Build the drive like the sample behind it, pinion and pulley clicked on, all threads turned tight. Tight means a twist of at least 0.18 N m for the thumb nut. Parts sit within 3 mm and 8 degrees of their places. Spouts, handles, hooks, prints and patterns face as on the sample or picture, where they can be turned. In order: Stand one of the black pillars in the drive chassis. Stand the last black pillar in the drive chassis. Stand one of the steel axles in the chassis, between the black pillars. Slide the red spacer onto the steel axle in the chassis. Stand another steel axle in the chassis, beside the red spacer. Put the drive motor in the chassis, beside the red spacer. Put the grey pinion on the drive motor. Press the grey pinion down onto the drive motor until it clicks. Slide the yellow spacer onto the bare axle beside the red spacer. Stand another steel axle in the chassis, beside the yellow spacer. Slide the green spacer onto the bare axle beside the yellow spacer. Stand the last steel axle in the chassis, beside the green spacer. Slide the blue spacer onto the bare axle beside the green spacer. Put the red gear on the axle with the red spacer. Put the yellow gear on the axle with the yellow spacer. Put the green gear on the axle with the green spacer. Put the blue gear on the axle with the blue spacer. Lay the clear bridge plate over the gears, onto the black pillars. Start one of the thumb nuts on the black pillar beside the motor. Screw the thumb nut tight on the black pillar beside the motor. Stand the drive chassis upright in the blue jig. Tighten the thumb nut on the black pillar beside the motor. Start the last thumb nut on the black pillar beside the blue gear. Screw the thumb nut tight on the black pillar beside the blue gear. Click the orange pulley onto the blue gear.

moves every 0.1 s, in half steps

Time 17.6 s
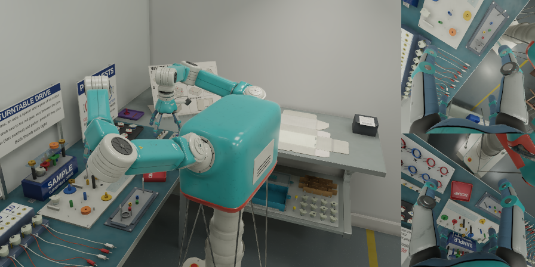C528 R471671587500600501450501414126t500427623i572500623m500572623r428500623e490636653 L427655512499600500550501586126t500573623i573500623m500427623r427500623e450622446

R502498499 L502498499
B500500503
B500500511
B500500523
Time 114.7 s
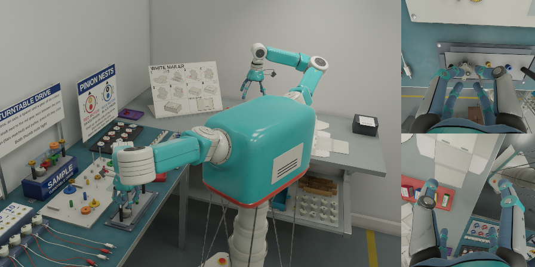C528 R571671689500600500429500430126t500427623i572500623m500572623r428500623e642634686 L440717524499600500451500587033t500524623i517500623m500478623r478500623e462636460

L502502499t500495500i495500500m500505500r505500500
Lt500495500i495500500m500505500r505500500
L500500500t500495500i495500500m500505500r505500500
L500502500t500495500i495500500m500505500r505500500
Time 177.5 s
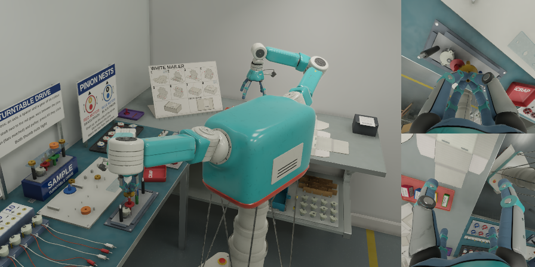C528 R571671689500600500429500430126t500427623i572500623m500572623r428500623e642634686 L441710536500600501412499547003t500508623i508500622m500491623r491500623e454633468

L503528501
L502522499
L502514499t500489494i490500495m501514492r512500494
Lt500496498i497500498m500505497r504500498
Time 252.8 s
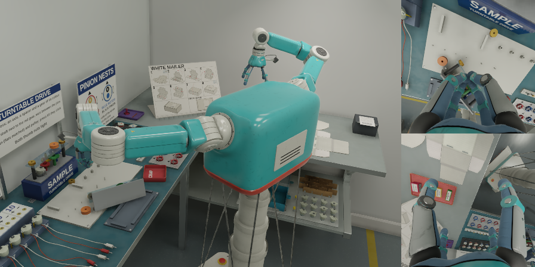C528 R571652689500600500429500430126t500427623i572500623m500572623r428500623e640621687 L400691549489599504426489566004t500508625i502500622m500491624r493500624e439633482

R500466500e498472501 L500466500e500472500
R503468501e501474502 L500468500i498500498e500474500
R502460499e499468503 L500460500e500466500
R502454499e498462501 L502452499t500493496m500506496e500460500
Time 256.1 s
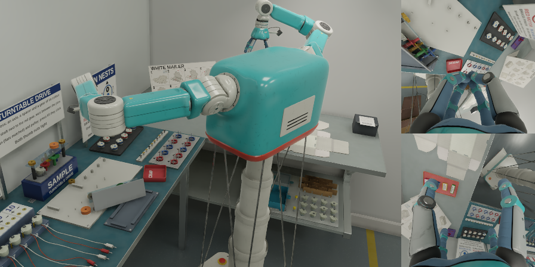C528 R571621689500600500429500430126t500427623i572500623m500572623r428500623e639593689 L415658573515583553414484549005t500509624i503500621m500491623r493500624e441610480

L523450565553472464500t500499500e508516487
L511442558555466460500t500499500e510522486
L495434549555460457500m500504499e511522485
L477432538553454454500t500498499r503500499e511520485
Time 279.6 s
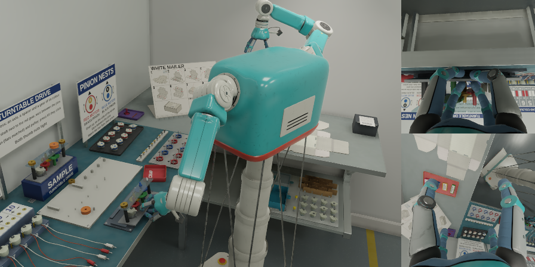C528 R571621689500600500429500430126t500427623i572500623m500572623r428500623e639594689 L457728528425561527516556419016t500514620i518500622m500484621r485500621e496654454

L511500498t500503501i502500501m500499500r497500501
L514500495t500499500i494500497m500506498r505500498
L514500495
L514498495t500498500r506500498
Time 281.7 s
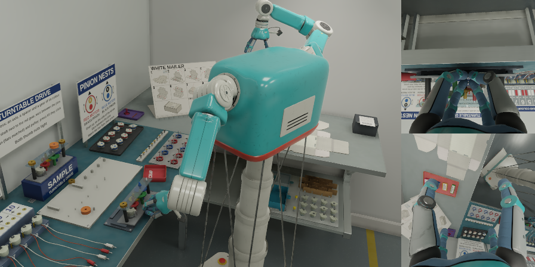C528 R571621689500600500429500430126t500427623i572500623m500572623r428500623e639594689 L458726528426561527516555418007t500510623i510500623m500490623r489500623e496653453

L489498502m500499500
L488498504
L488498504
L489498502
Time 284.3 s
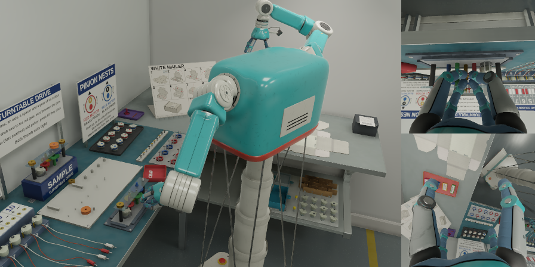C528 R571621689500600500429500430126t500427623i572500623m500572623r428500623e639594689 L457717529429565525520554418008t500511623i511500623m500490623r489500623e492649451

L503440505495496482500
L502444506495496482500
L503454508496496483500e479484498
L505466511498498487500e542516493
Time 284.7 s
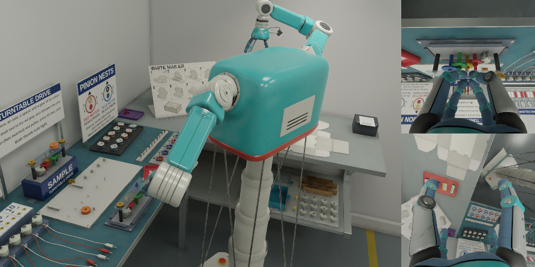C528 R571621689500600500429500430126t500427623i572500623m500572623r428500623e639593689 L458706530437575522528548417008t500511623i511500623m500490623r489500623e485643450

L503478505e604536489
L501486497499498498500e590530494
Le539514500
hold
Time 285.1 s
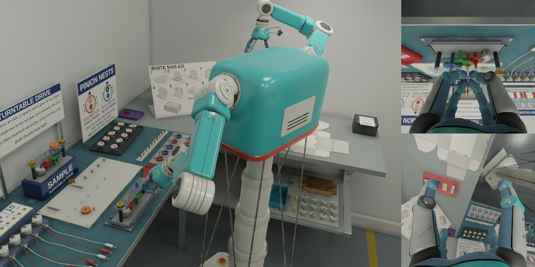C528 R572621689500600500429500430126t500427623i572500623m500572623r428500623e639593689 L458704530438576521530547417008t500511623i511500623m500490623r489500623e500648449

hold
hold
hold
L499498498501498497500t500508500i508500500m500491500r492500500e523508501
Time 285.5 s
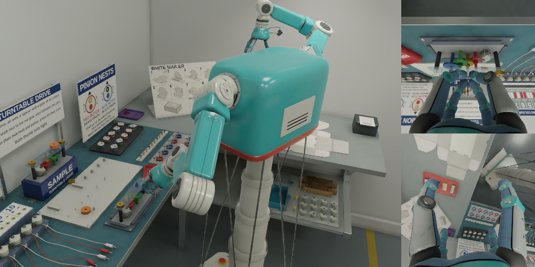C528 R572621689500600500429500430126t500427623i572500623m500572623r428500623e639594689 L458704530438576521530547417008t500511623i511500623m500489623r489500623e500648449

L493498497503494493500t500514500i514500500m500486500r486500500e549520505
L487496492506488488500i513500500e579534516
L484496487508484483500e572534521
L481494486510478479500e535526519
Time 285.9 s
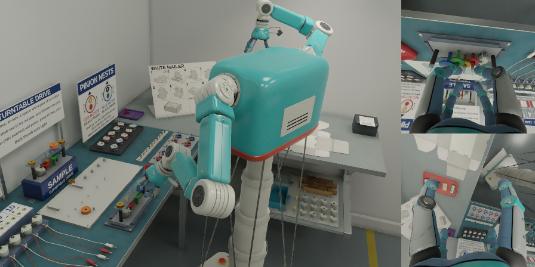C528 R572621689500600500429500430126t500427623i572500623m500572623r428500623e639594689 L455704528445581519543547423034t500524623i524500623m500477623r476500623e513654452

L479496488510476476500e497518514
L478496489509474477500
L479494488507474478500
L481494486507472478500
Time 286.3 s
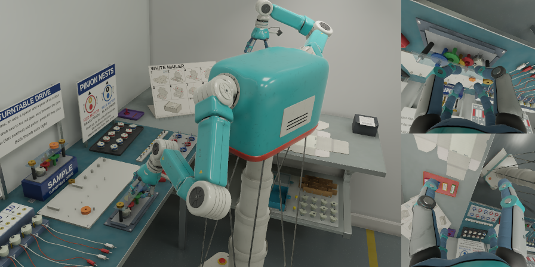C528 R571621689500600500429500430126t500427623i572500623m500572623r428500623e639594689 L451703525456589515564542436036t500525623i525500623m500476623r475500623e511658454

L481494486506472477500
L482496488506472477500
L482496488504472478500
L482494488502470479500
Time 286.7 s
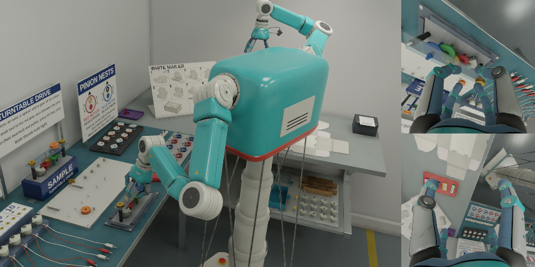C528 R571621689500600500429500430126t500427623i572500623m500572623r428500623e639594689 L448703523469595511582532453036t500525623i525500623m500476623r475500623e506661458

L482494488502470479500
L480494489501470480500
L480496489500470478500
L481496486498470480500
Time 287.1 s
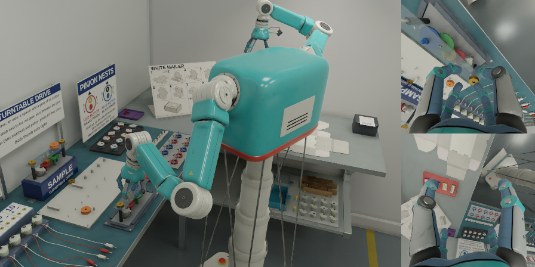C528 R571621689500600500429500430126t500427623i572500623m500572623r428500623e639594689 L444703520483598506595518474036t500525623i525500623m500476623r475500623e500665463

L480496485498470480500e461498510
L480496485496472481500e453484498
L478496486496472483500e453480496
L481496486495476486500e458478492
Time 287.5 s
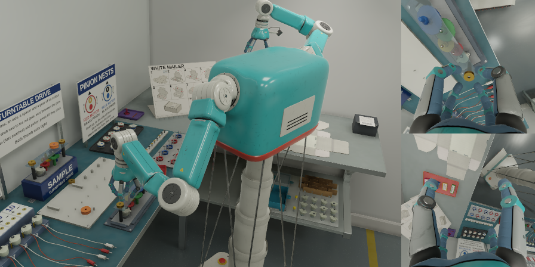C528 R571621689500600500429500430126t500427623i572500623m500572623r428500623e639593689 L440702517496600502600504494036t500525623i525500623m500476623r475500623e491663464

L482498488498482489500e466474489
L485502489e478478489
L489504491499498498500e486482487
L495504493
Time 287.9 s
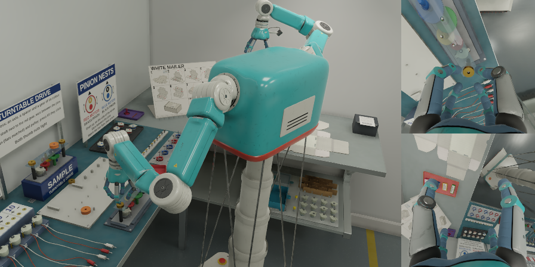C528 R571621689500600500429500430126t500427623i572500623m500572623r428500623e639594689 L437703515500600501600500500036t500525623i525500623m500476623r475500623e485658461

hold
hold
hold
L499506498
L499516496501498502500
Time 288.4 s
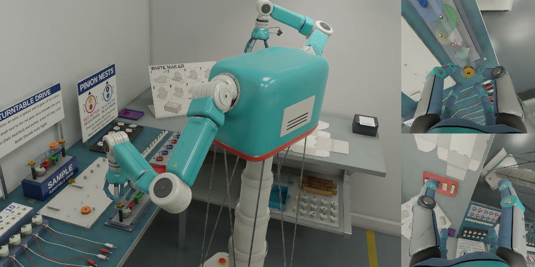C528 R571621689500600500429500430126t500427623i572500623m500572623r428500623e639594689 L437704515500600501600500500036t500525623i525500623m500476623r475500623e485658461

L499526496
L501528497502498499500
L501524497
L500516500
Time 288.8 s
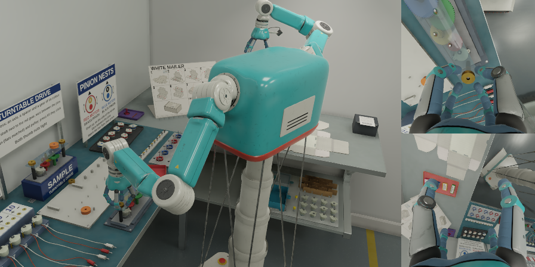C528 R571621689500600500429500430126t500427623i572500623m500572623r428500623e639594689 L436710514500600502600500501036t500525623i525500623m500476623r475500623e487660462

L502508499
hold
hold
Lt500495500i496500500m500504500r504500500
Lt500488500i488500500m500512500r512500500
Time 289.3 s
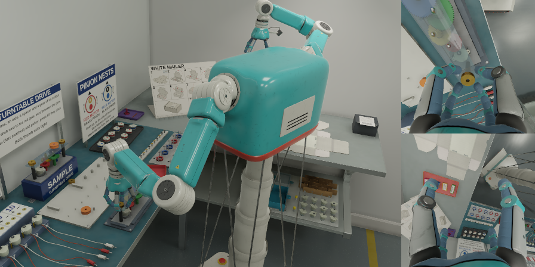C528 R571621689500600500429500430126t500427623i572500623m500572623r428500623e639594689 L437711514500600502600500501035t500524623i524500623m500476623r476500623e487660462

Lt500491496i488500495m500512495r512500495
Lt500497500i497500500m500503500r502500500
Lt500493497i492500497m500509496r508500497
L500496500t500480490i474500486m500526485r525500486
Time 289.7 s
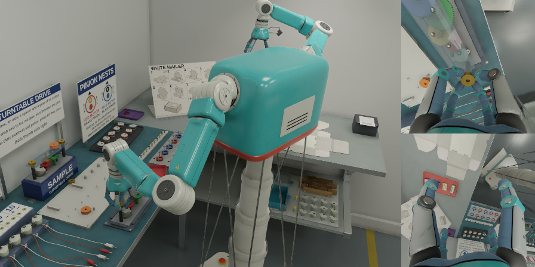C528 R571621689500600500429500430126t500427623i572500623m500572623r428500623e639594689 L437711514500600502600500501021t500517623i518500623m500482623r483500623e487660462

Lt500470479i461500469m500539468r539500469
Lt500468475i459500462m500542461r541500463
Lm500541462
Li460500463
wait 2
L500496500501520502500
L500496500501544502500
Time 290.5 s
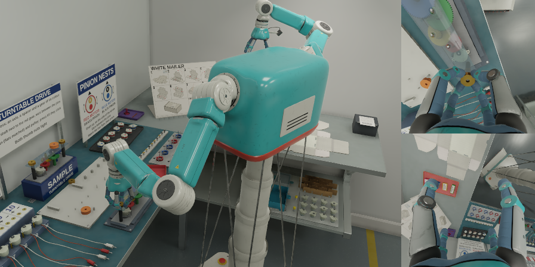C528 R571621689500600500429500430126t500427623i572500623m500572623r428500623e639594689 L437711514500600502600500496018t500515622i516500622m500483622r484500622e487659461

L501498497500566500500
L501498497500578500500
L501498497500572500500
L502498499500556500500
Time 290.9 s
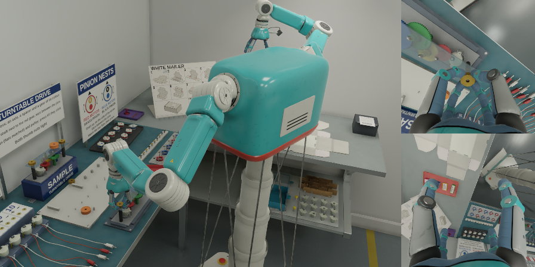C528 R571621689500600500429500430126t500427623i572500623m500572623r428500623e639594689 L436711514500600502586501448018t500515622i516500622m500483622r484500622e483652457

L502498499500532500500
hold
Lt500470477r538500465
hold
L500496500500506500500
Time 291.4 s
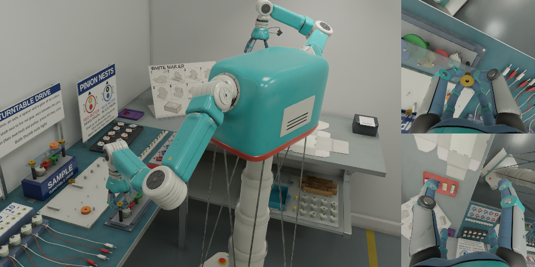C528 R571621689500600500429500430126t500427623i572500623m500572623r428500623e639594689 L437711514500600502578501438018t500515622i517500622m500483622r485500622e481650457

L500496500500524500500
L500498500500544500500
L502498499500566500500
L502496499500580500500
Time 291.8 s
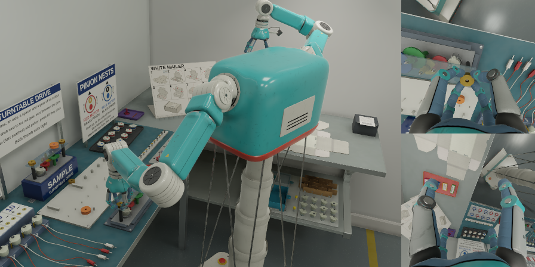C528 R571621689500600500429500430126t500427623i572500623m500572623r428500623e639594689 L436711514500600502557502418018t500514622i517500622m500483623r485500622e479646455

L502496499500574500500
L501498502500558500500t500472478i459499462
L503498501500534500500
L504498502500514500500t500474480i457499461m501544461r535499468
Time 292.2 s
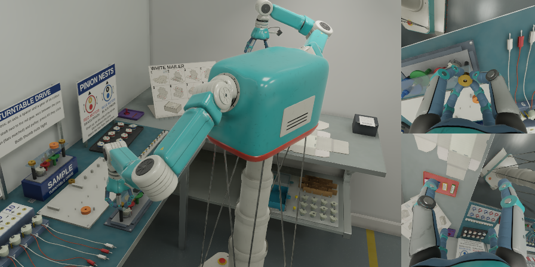C528 R571621689500600500429500430126t500427623i572500623m500572623r428500623e639594689 L436711514500600502520502402017t500512621i519500623m500481623r488500621e475641454

L505498504i457499460m501544460r534499469
Li456499460m501544460r534499469
Lt500480486i463499473m501537473r528499479
Lt500492496i485499493m501515493r511499494
Lt500501500i500500501m500499500r499500500
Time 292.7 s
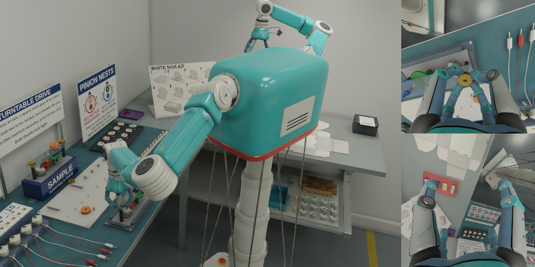C528 R571621689500600500429500430126t500427623i572500623m500572623r428500623e639594689 L436711514499600502519502402019t500513622i520500623m500481623r488500621e475640454

Lt500502500i501500500m500498500r498500500
Lt500502500i503500500m500497500r498500500
Lt500503499i504500499m500497499r498500499
Lt500506500i505500499m500496499r494500500
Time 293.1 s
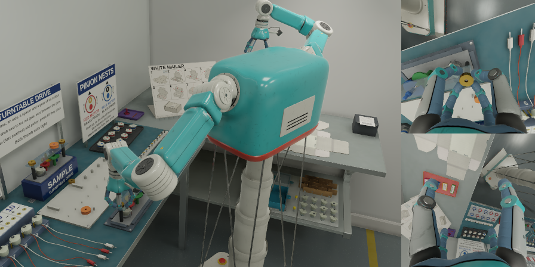C528 R571621689500600500429500430126t500427623i572500623m500572623r428500623e639594689 L437711514500600501518501402026t500517621i523500623m500477623r483500622e475641454

Lt500507501i503500500m500497500r493500501
Li501500500m500499500r492500501
Lr496500501
Li499500500
hold
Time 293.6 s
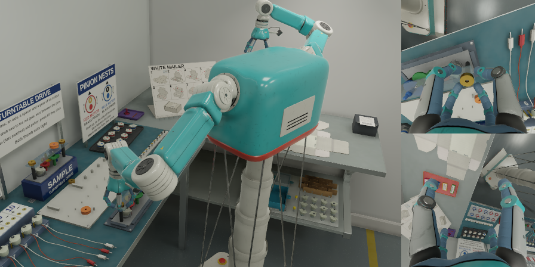C528 R571621689500600500429500430126t500427623i572500623m500572623r428500623e639594689 L437711514500600501518502402034t500523623i524500623m500476623r476500623e475641454

hold
hold
L500486500
L498470501500498500500t500497500i496500500m500503500r503500500
L490454510501488502500t500496500m500504500r504500500
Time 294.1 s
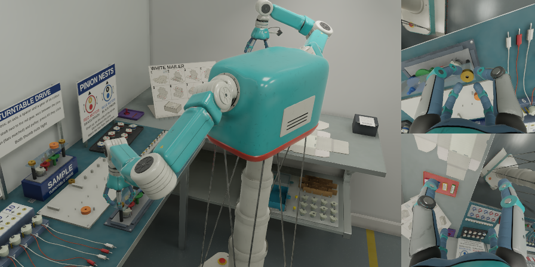C528 R571621689500600500429500430126t500427623i572500623m500572623r428500623e639594689 L436707515500600502520502402032t500522623i523500623m500477623r477500623e474639454

L476448521501476502500i495500500m500504500
L457466539501464504500t500496500i495500500m500504500r504500500
L444492553501456504500t500496500i495500500m500504500r504500500
L440510558502452503500t500496500i495500500m500504500r504500500
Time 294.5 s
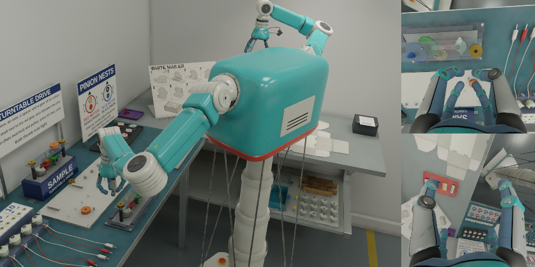C528 R571621689500600500429500430126t500427623i572500623m500572623r428500623e639594689 L427702524497600502546503411022t500517623i517500623m500481623r481500623e468642460

L443514554503452505500t500496500i495500500m500504500r504500500
L448514551503452505500t500496500i495500500m500504500r504500500
L451512548503452505500t500496500i495500500m500504500r504500500
L451512548505452504500t500496500i495500500m500505500r504500500
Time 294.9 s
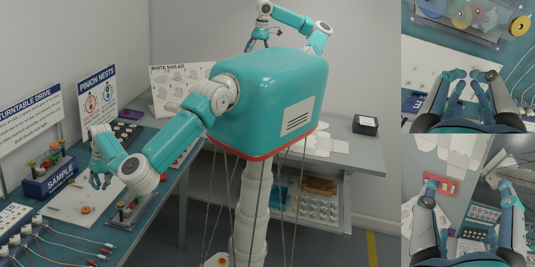C528 R571621689500600500429500430126t500427623i572500623m500572623r428500623e639594689 L415706535494600503574507433013t500512623i512500623m500485623r485500623e462651473

L452512547505452504500t500496500i495500500m500505500r505500500
L451512546506450505500t500496500i495500500m500505500r505500500
L451512546506450505500t500496500i494500500m500505500r505500500
L453512545505452504500t500496500i494500499m500505500r505500500
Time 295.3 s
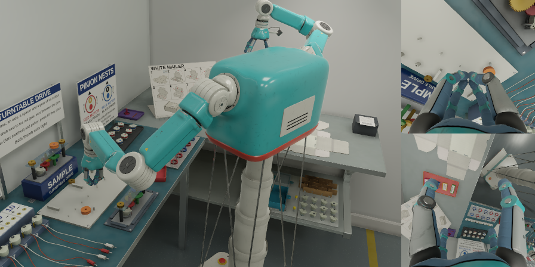C528 R571621689500600500429500430126t500427623i572500623m500572623r428500623e639594689 L405709545490599504593511465004t500508623i508500624m500490623r490500623e458658486

L454512546505452504500t500495500i495500499m500505500r505500500
L452512547508452504500t500495500m500506500r506500500
L451512548508452504500t500498499i495500498m500504499r503500499
L446512549508452504500t500494497i490500495m500509496r508500496
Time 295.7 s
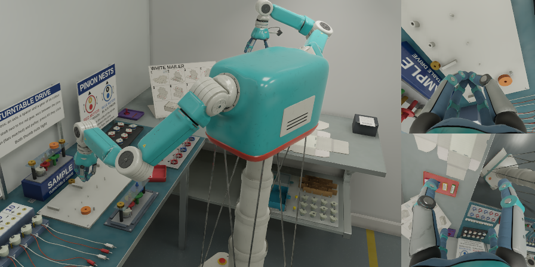C528 R571621689500600500429500430126t500427623i572500623m500572623r428500623e639594689 L394712556487599505599513501002t500507625i507500625m500492625r492500625e454661501

L448512551508454504500t500493496m500509495r509500495
L446512552509454503500
L445514550509456503500t500494497r508500496
L451514546508462504500
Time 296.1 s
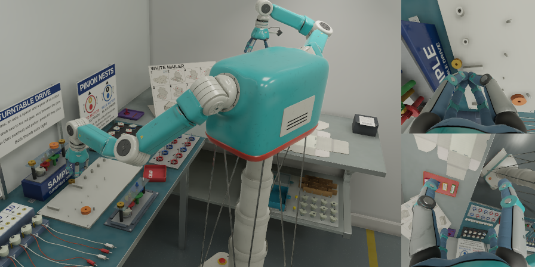C528 R571621689500600500429500430126t500427623i572500623m500572623r428500623e639594689 L382716567484598507593513534000t500507624i507500625m500493624r493500624e450659518

L460514537507470503500
L474512523504482502500
L488508511501490502500
L497504502i491500495m500507496r507500496
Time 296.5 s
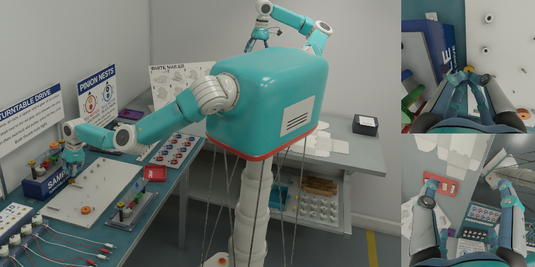C528 R571621689500600500429500430126t500427623i572500623m500572623r428500623e639594689 L377719572482598506588513546000t500507624i507500625m500493624r493500624e447655529

L498500501t500495497
L500500500i492500496
hold
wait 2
Lt500495497
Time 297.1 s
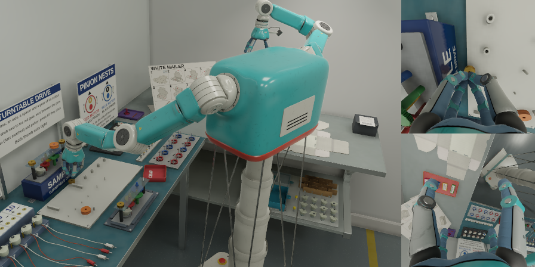C528 R571621689500600500429500430126t500427623i572500623m500572623r428500623e639594689 L377719572482598507588513546001t500507624i507500625m500493624r493500624e447654529

hold
Lm500507496
Li493500496
L501498497t500496497
L498508497503498501500r506500497
L495518496503496501500
L495520496m500506496
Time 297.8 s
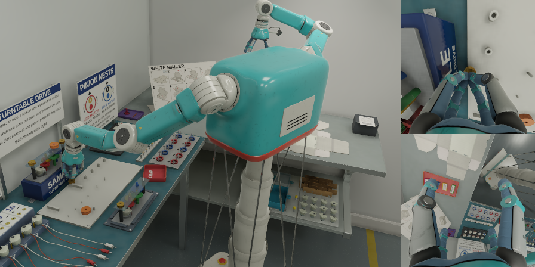C528 R571621689500600500429500430126t500427623i572500623m500572623r428500623e639594689 L376722571482598507587513547001t500507623i507500624m500493624r493500624e447654530

L496516498
L499514498
L502510499
L504504499501500497500
